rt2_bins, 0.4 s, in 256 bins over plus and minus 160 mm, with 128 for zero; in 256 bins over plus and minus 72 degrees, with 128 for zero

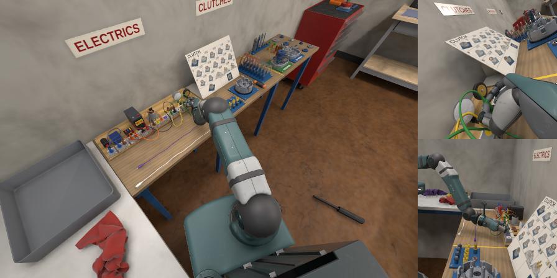R 854 44 910, 76 61 -22, 60 -79 -12, 0, tips 18 36 105, 19 57 107, 7 45 62. Base. Camera 10 151 1629, 56 -18 -81, -30 -95 0

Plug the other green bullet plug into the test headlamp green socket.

0 127 129 127 120 136 130 255 128 130 127 128 126 126 128 128 128 128 128 128
